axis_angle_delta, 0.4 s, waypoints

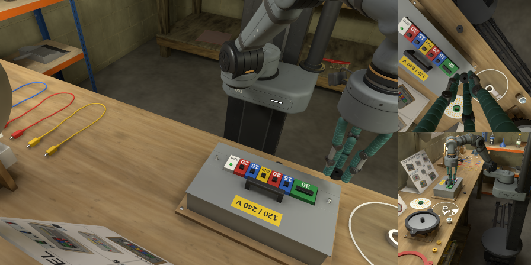R 477 294 988, -1 0 -100, -100 2 1, 24. Camera 933 198 1401, -68 -32 -66, -45 89 3

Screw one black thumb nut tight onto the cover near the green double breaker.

position: 2.8 0.7 -2.6; rotation: 0.04 -0.06 1.00 10.2; gripper: 1.3
